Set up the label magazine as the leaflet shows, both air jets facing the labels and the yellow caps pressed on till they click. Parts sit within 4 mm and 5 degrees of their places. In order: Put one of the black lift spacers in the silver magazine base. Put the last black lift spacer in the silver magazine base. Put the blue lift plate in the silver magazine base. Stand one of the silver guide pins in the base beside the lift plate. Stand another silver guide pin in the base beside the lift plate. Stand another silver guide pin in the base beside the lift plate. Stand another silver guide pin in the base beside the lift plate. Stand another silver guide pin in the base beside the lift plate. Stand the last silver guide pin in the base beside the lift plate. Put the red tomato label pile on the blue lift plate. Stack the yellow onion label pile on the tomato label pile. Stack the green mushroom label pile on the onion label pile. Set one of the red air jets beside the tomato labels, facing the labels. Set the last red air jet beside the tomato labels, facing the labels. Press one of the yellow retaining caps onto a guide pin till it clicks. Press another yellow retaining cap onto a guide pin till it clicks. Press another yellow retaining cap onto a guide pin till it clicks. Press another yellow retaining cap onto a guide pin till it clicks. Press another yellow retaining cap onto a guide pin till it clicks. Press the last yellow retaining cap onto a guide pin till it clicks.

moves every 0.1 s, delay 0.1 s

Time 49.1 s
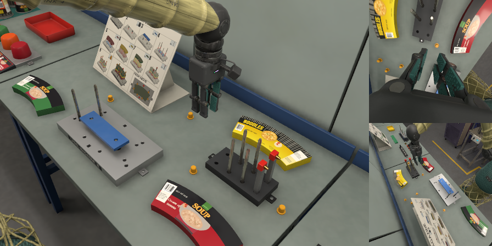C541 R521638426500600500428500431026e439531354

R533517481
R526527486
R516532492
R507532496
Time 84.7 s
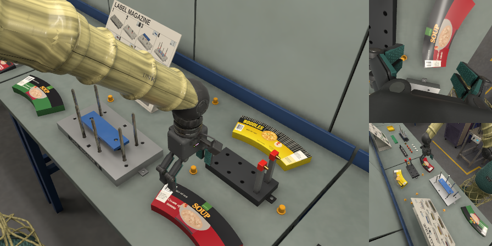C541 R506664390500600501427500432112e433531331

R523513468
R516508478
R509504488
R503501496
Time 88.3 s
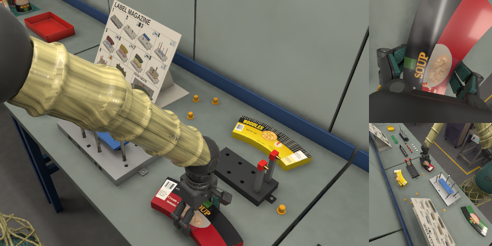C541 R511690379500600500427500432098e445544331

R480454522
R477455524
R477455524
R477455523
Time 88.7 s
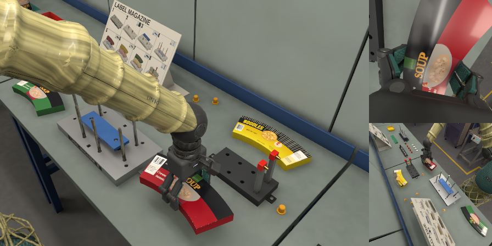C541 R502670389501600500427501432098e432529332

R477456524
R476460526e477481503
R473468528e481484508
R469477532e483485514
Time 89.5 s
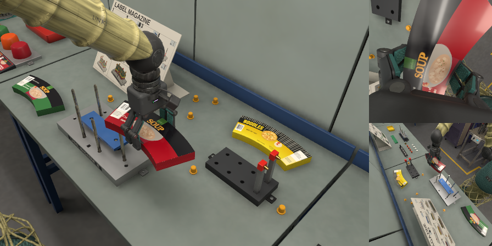C541 R480646412501600500427501432098e416515341

R464484538500499501500e484489521
R464484538e484490521
R464483538e484490521
R464484538e484490521
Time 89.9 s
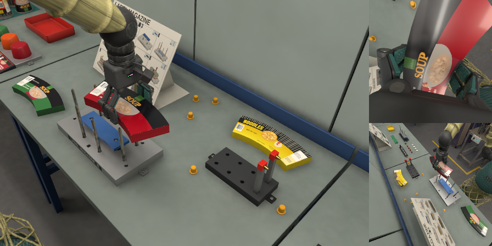C541 R462638431500600500427500432098e406508353

R465488537e485492522
R467494535e488495523
R470507532e494498527
R474520527e501501531
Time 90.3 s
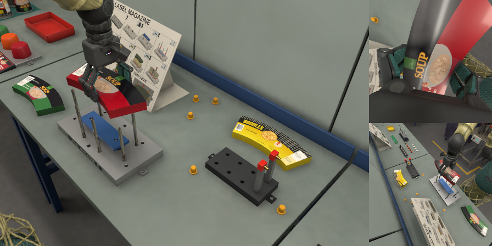C541 R449634445500600500427500431098e401505361

R482530520e507505530
R489533512e511507527
R495527504e510507519
R498517501e508505511
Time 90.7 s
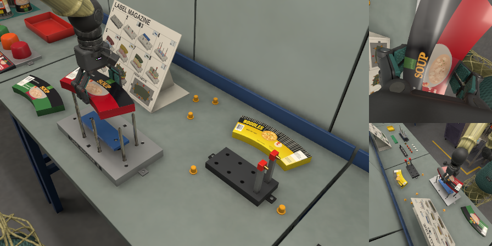C541 R441646454500600500427500431098e402506375

R499507500e504503504
Re501501501
hold
hold
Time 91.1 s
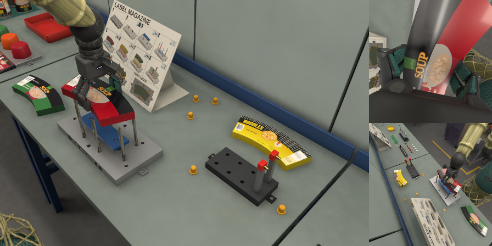C541 R441651454500600500427500431098e404508378

R500503500
R500508499
R500509499
R500508500
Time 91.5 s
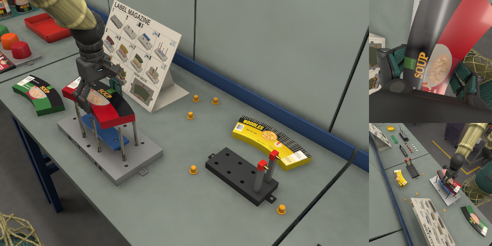C541 R441653454500600500427500431098e405508379

R499511500
R499516500
R500521501
R500524500
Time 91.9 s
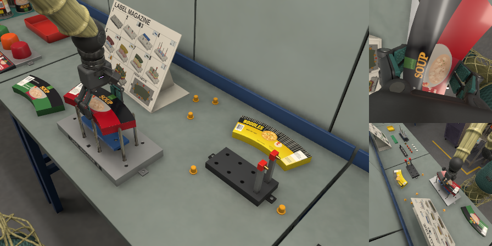C541 R441660454500600500427500431098e407510383

R499526500
R499526500
R500525500
R500521500
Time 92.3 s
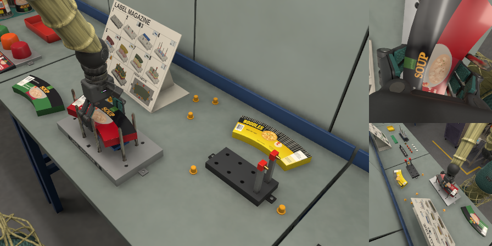C541 R441672454500600500427500431098e412514391

R499514500
R499507500
R499502500
hold
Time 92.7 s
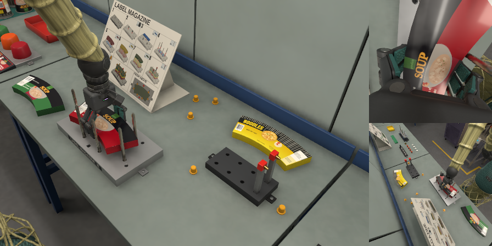C541 R441678454500600500427500431098e414518396

hold
R500500500500500500514
R500499500
R500498500
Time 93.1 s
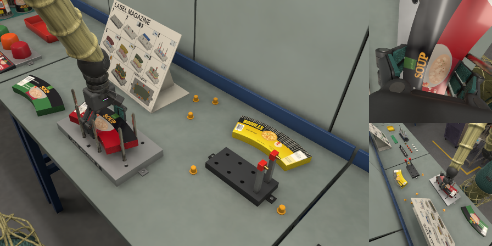C541 R441678454500600500427500431112e414518396

R500496500
R500488500
R500477500
R499464500
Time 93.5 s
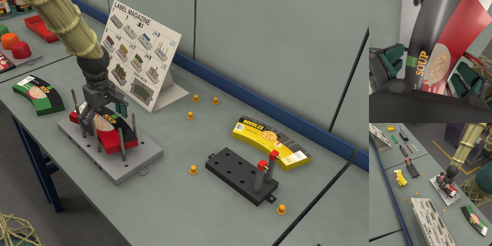C541 R441674454500600500427500431112e414517394

R501456500
R509456500
R519461499
R530471499
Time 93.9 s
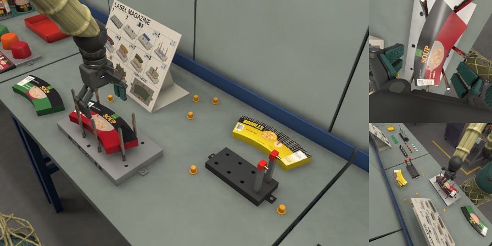C541 R443656453500600501427501431112e408510382

R538481499
R546493499
R550502499
R552506499
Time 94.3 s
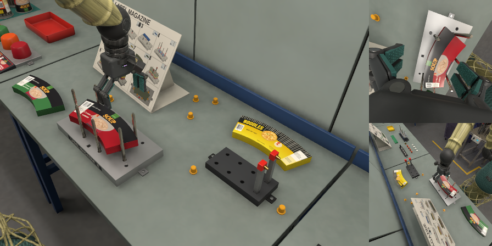C541 R461649453500600500427500431112e414512374

R552506498
R552506498
R552506498
R552508499
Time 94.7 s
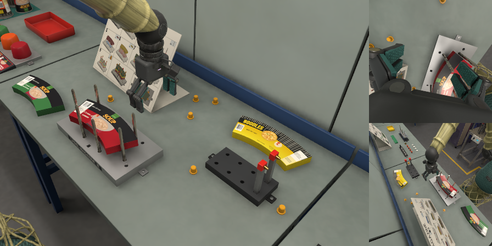C541 R486652451499600500427500431112e429523374

R552510499
R552511498
R552510498
R552510499
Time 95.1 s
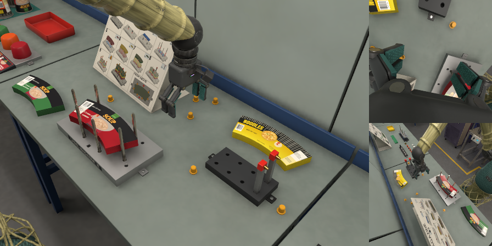C541 R506656450499600500427499431112e438531375

R552510499
R552510499
R552510499
R551511499
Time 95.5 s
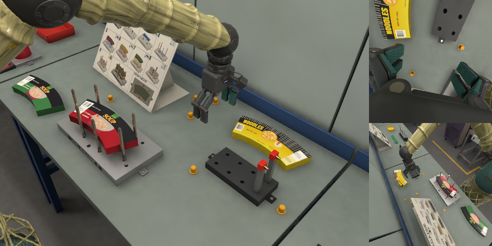C541 R532660449499600500427499431112e452548379

R552511499
R551511499
R551510499
R551510499
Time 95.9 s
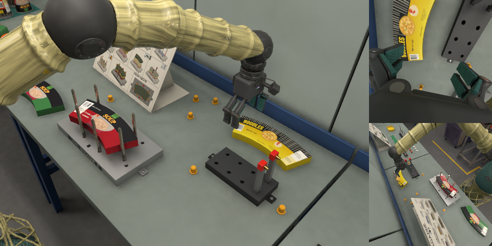C541 R554665448499600500427499432112e462565385

R551511500
R548511500501500499500
R542509500
R530506500
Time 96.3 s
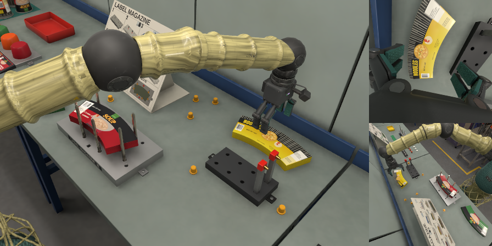C541 R575669447499600500427499432112e469590395

R517504502
hold
hold
R500499501
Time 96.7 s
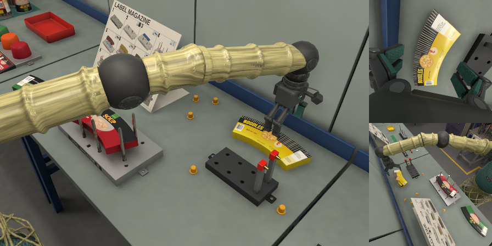C541 R579670447500600500427500432112e470599398

hold
hold
hold
R497504502
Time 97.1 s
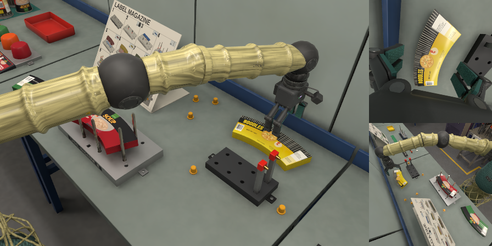C541 R580670447500600500427500432112e470599399

R495512504
R492522507
R490530508
R492530507
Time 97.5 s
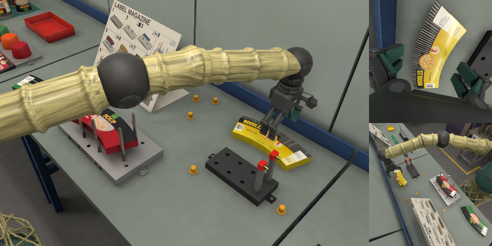C541 R577677449500600500427500432112e470599398

R494528505
R497526503
R498524501
R499518501
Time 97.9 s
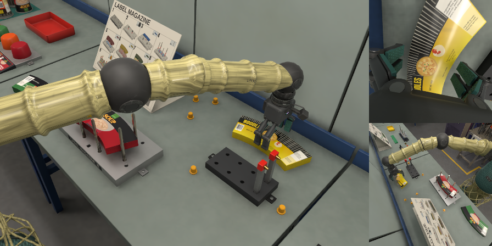C541 R575691451500600500427500432112e471604399

R499510501
R499504500
hold
hold
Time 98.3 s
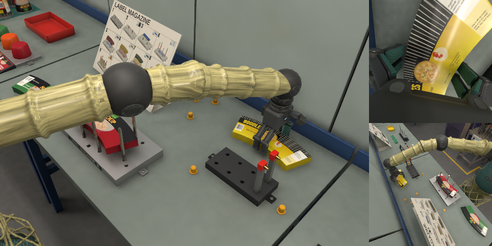C541 R575694451500600500427500431112e471605400

R500500500500500500472
hold
hold
R499500501
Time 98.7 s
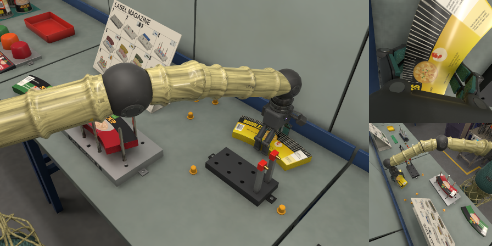C541 R575694451500600500427500432098e471605400

R498494501
R496485501
R488477500
R475475500
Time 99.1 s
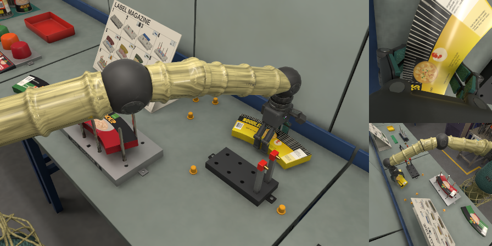C541 R573690451500600500427500432098e470598398

R462474501
R453474501
R449474500
R447475501
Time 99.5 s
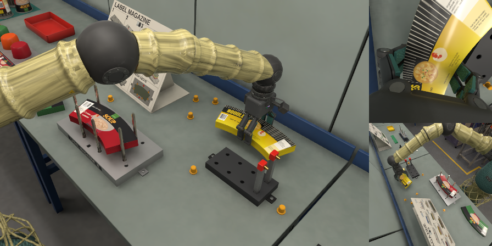C541 R557682452501600501427501432098e466579391

R447475501499500501500e479453484
R447475501
R448475501
R447475501
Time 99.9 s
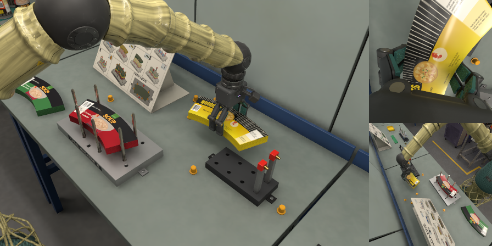C541 R532671452501600500427501432098e454552383

R447475501
R448475502
R449476502
R448476502
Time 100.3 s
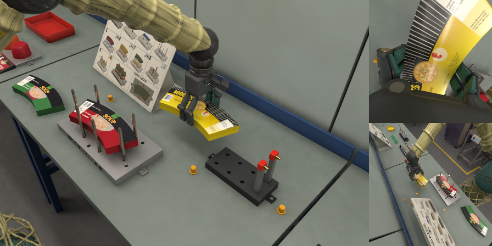C541 R512662452501600500427501432098e445540380

R448476501
R448476501
R448478502
R447480502
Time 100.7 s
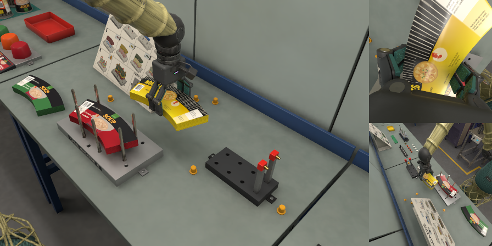C541 R487652453501600501427501432098e428523376

R446483502
R445485502
R445486501
R446487502
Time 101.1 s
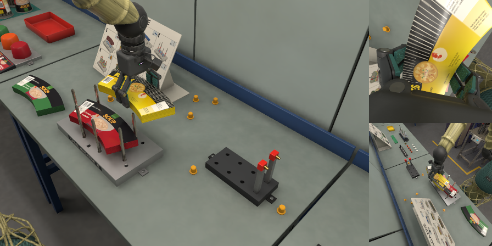C541 R466647453501600501427501432098e417515374

R449489502
R454491502
R465499501
R476511501
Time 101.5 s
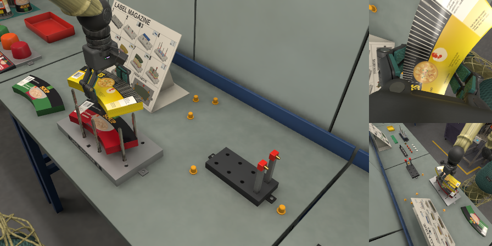C541 R445643453501600500427501432098e404507373

R487518502
R495517502
R499510501
R500503500500500500500
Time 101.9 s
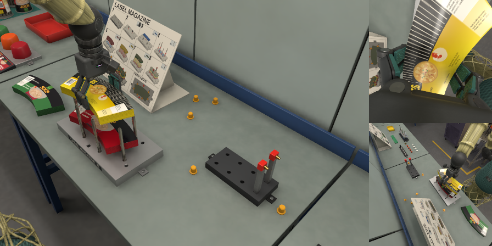C541 R441650454500600500427500431098e404508377

hold
hold
hold
R501503499
R501508498
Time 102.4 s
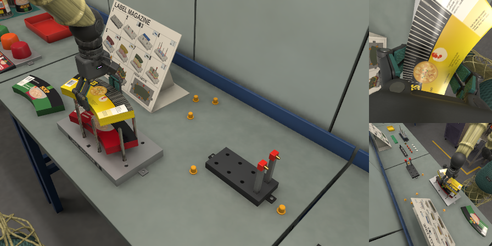C541 R441651454500600500427500431098e404508377

R501509499
R500508500
R499510500
R499515500
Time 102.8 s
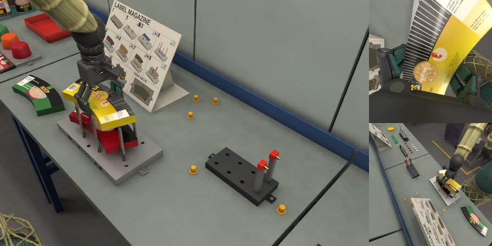C541 R441656453500600500427500431098e406509381

R500520500500501500500
R500524500
R499524500
R499521500
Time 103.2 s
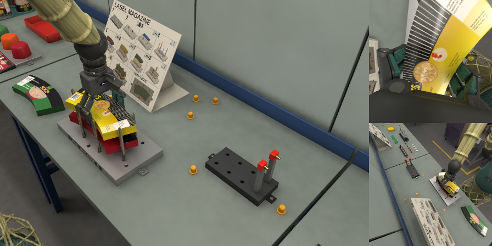C541 R441665453500600500427500432098e409512386

R500514500
R500508500
hold
hold
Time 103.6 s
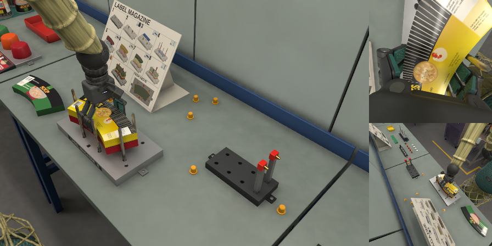C541 R441671453500600500427500432098e412515391

hold
hold
Re504501498
Re512504490
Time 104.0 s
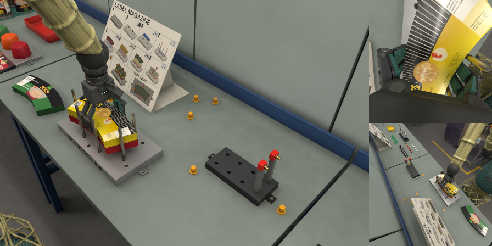C541 R441671453500600500427500432098e412515391

Re518507483
Re520510480
Re521510480
Re523512479
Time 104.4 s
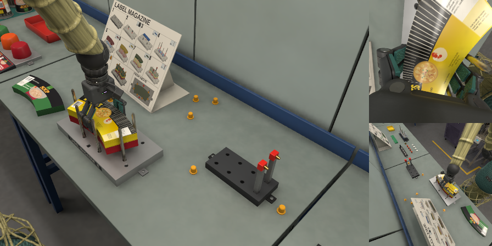C541 R441671453500600500427500432098e418517385

Re523513478
Re523515477
Re524517477
Re525519477
